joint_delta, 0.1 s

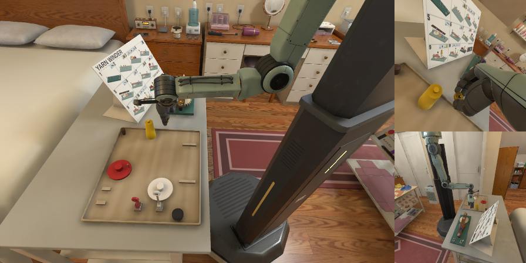R joints -71 2 86 -37 -89 92, 331 348 76, -1 0 -100, 94 -35 -1, 18, tips 19 38 148, 31 74 150, 8 76 150, -13 52 68. Torso joints 793. Base. Camera -282 526 630, 62 -35 -70, -45 -89 5

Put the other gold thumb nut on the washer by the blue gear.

R567459574506563363485t503529489i498486495m499484493r500500500 B500500500
